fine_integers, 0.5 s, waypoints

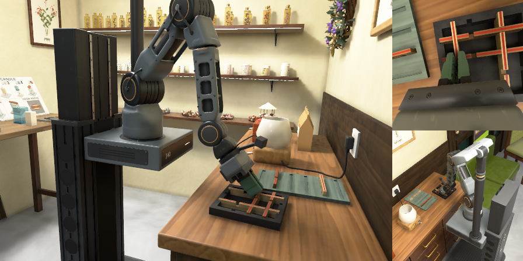R 475 -129 856, 67 -5 -74, -7 -100 0, 7. Base. Camera 558 -862 1156, -32 93 -20, 94 34 3
47487,-12934,85567,29082,-1072,11145,664,0,0,0

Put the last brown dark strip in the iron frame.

47478,-12928,85745,29081,-1073,11148,2164,-1,-1,0
